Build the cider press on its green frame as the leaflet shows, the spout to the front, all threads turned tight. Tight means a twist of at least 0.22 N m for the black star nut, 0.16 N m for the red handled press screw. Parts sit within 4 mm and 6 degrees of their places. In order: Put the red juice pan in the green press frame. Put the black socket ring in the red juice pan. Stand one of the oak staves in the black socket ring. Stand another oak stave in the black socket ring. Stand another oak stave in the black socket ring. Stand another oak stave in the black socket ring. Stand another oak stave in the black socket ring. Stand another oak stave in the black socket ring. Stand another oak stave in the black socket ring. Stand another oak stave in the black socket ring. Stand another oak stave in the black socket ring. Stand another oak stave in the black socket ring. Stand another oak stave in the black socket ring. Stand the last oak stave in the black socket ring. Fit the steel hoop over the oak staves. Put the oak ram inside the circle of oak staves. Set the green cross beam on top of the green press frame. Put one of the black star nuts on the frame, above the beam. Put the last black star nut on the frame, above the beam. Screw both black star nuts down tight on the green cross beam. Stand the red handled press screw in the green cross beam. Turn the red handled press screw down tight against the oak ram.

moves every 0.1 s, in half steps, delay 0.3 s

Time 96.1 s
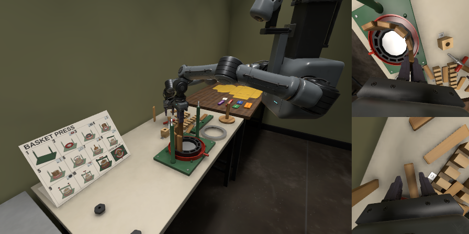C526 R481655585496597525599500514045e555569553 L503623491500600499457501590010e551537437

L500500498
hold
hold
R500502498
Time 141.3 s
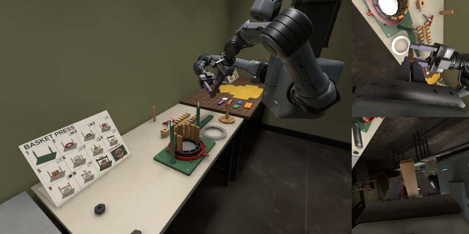C526 R552578494533546417593500536045e591550605 L553564489484589543468454583010e570503384

R457546546529500512500e483452479 L488528474496484491500
R453556541534500513500 L483540461493478487500
R454558543535500513500 L482548453492472483500
R452558545535500513500 L481550449490470484500
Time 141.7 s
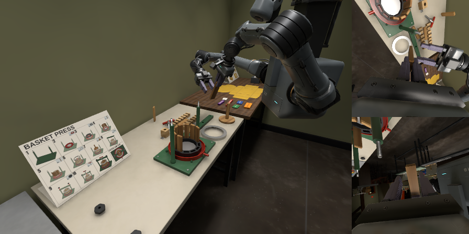C526 R545581503530555422593500536045e591546604 L553566487485590542463456582010e570504383

R453558547535500513500 L481552451490470484500
R453558547536500515500 L482552453491468486500e494516489
R454558545536500515500 L481554457491468486500e493514495
R456558542535500513500 L478552466489468488500
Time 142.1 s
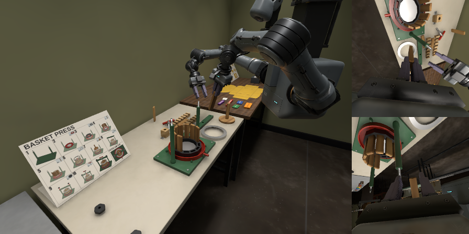C526 R535593513524576439593500536045e585537598 L549577477488594533442466574010e568508380

R454558543535500513500 L478552472489468488500
R456560544536500515500 L477554480489470488500
R458562542536500515500 L475556487490468490500
R461564539536500515500e471494461 L473556498490468490500
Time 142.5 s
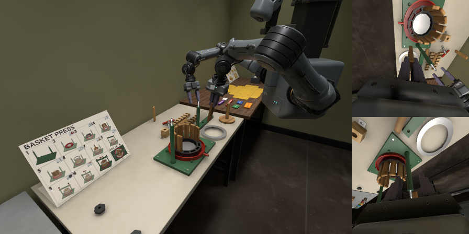C526 R525606522516591461593499536045e579532590 L544589468491597524423478560010e566512379

R465562536534500513500 L473556508490468490500
R470554531529500512500 L471556516488468492500
R476544523522500510500 L470556523488468492500
R486524513513500505500 L471558525489468494500
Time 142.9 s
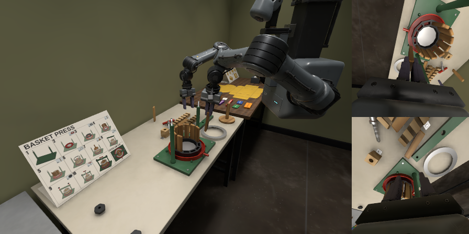C526 R516619531506599486593499536045e573530582 L538601466495599514409490540010e560517384

L472558524489468494500e477526566
L479558519491476496500
L486552511496486499500
L493532504498494500500
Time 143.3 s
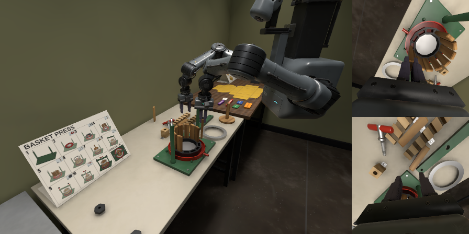C526 R512627536501600500593499536045e569532576 L532614471499600504401498517010e553523398

hold
hold
hold
hold
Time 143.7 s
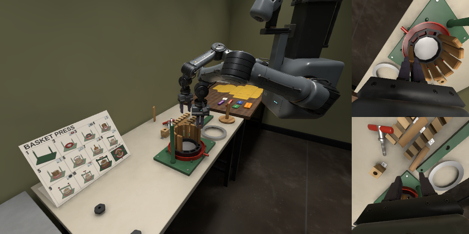C526 R512627536501600500593499536045e569532576 L529623473500600500400500508010e550528406

L500512500500498500500
L500524500
L500530500500498500500
L500528500
L500530500
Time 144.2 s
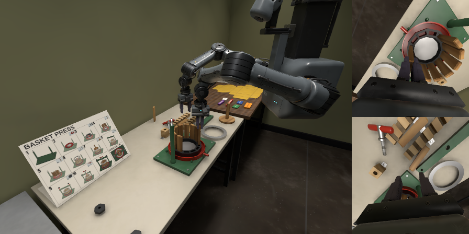C526 R512627536501600500593499536045e569532576 L529625473500600500400500507010e549529406

L500532500
L500520500
L500506500
hold
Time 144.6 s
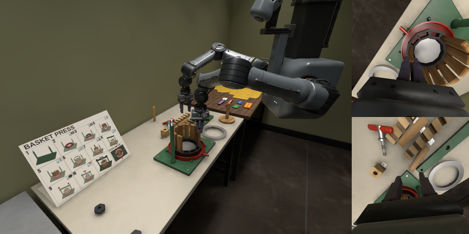C526 R512627536501600500593499536045e569532576 L529631473500600500400500506010e548533407

hold
R505510522500494500460 L502502500500500500513
R509518543500486500460 L502500500
R514528565500480500460 L500486502
R517534578500474500500 L500472502
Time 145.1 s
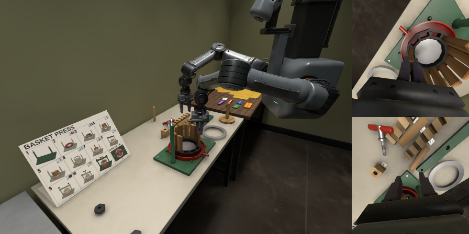C526 R512627536501600500593499536045e569532576 L529633473500600501400500506010e547535407

R518536586500472500500e534524552 L500466500e508474500
R519536588500470502467e534530552 L500468500
R519538588500470502500e536536552 L500480500
R518538586500472500500e534532544
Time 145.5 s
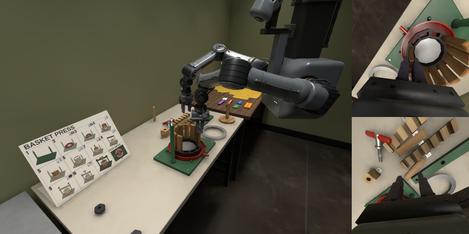C526 R515632549501600500587499550033e573534584 L529630473500600500400500506020e548533407

R516536586500472500500e533532538
R516536583500472500500e532534536
R513544559500480500500e519530523
R507548531500490500500e504526507
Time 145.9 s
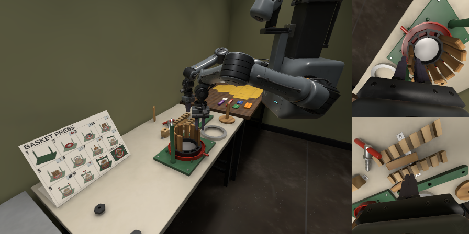C526 R519641568501600500574500568000e581541595 L529626473500600501400500506023e549530406

R502532510e501520504
hold
hold
hold
